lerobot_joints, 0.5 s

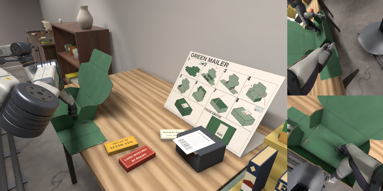R joints 44 43 -74 119 47 -76 77, 383 -88 846, -44 21 -87, 89 3 -45, 96, tips 15 -9 123, 21 104 125, 4 105 125, -13 105 122, -28 102 104. L joints 13 48 -35 125 56 -78 -35, 368 191 855, 6 26 -96, -14 96 25, 29, tips 55 -104 74, 27 -143 97, 6 -152 103, -18 -145 97, -40 -123 85. Torso joints 754. Base. Camera 209 -900 1293, 56 70 -44, 78 -63 0
{"right_j1.pos": 43.7, "right_j2.pos": 43.3, "right_j3.pos": -73.9, "right_j4.pos": 118.6, "right_j5.pos": 46.6, "right_j6.pos": -76.4, "right_j7.pos": 76.5, "right_grip.pos": 100, "right_thumb_x.pos": 15.4, "right_thumb_y.pos": -9.4, "right_thumb_z.pos": 123.2, "right_index_x.pos": 21.2, "right_index_y.pos": 103.8, "right_index_z.pos": 124.8, "right_middle_x.pos": 3.8, "right_middle_y.pos": 105.5, "right_middle_z.pos": 125.4, "right_ring_x.pos": -13.4, "right_ring_y.pos": 105.1, "right_ring_z.pos": 122.0, "right_little_x.pos": -28.0, "right_little_y.pos": 101.8, "right_little_z.pos": 103.7, "left_j1.pos": 12.7, "left_j2.pos": 48.3, "left_j3.pos": -35.3, "left_j4.pos": 124.6, "left_j5.pos": 55.7, "left_j6.pos": -78.3, "left_j7.pos": -35.2, "left_grip.pos": 30, "left_thumb_x.pos": 55.4, "left_thumb_y.pos": -103.6, "left_thumb_z.pos": 74.3, "left_index_x.pos": 27.1, "left_index_y.pos": -143.1, "left_index_z.pos": 96.6, "left_middle_x.pos": 5.6, "left_middle_y.pos": -152.4, "left_middle_z.pos": 103.5, "left_ring_x.pos": -18.1, "left_ring_y.pos": -145.0, "left_ring_z.pos": 97.2, "left_little_x.pos": -39.8, "left_little_y.pos": -123.3, "left_little_z.pos": 85.0, "t1.pos": 754.0, "forward.pos": 0.0, "left.pos": 0.0, "turn_left.pos": 0.0}

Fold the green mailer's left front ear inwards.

{"right_j1.pos": 43.2, "right_j2.pos": 43.3, "right_j3.pos": -74.0, "right_j4.pos": 117.1, "right_j5.pos": 48.4, "right_j6.pos": -75.6, "right_j7.pos": 75.4, "right_grip.pos": 99, "right_thumb_x.pos": 14.9, "right_thumb_y.pos": -5.0, "right_thumb_z.pos": 124.1, "right_index_x.pos": 21.3, "right_index_y.pos": 103.8, "right_index_z.pos": 124.8, "right_middle_x.pos": 3.1, "right_middle_y.pos": 104.2, "right_middle_z.pos": 126.2, "right_ring_x.pos": -14.4, "right_ring_y.pos": 109.1, "right_ring_z.pos": 121.0, "right_little_x.pos": -28.5, "right_little_y.pos": 103.3, "right_little_z.pos": 103.3, "left_j1.pos": 33.6, "left_j2.pos": 31.8, "left_j3.pos": -49.9, "left_j4.pos": 113.7, "left_j5.pos": 51.1, "left_j6.pos": -98.3, "left_j7.pos": -41.4, "left_grip.pos": 31, "left_thumb_x.pos": 56.1, "left_thumb_y.pos": -103.2, "left_thumb_z.pos": 74.4, "left_index_x.pos": 27.1, "left_index_y.pos": -143.1, "left_index_z.pos": 96.7, "left_middle_x.pos": 3.2, "left_middle_y.pos": -153.6, "left_middle_z.pos": 100.7, "left_ring_x.pos": -18.1, "left_ring_y.pos": -144.4, "left_ring_z.pos": 97.7, "left_little_x.pos": -39.7, "left_little_y.pos": -123.2, "left_little_z.pos": 85.1, "t1.pos": 753.4, "forward.pos": 0.0, "left.pos": -0.1, "turn_left.pos": 0.0}
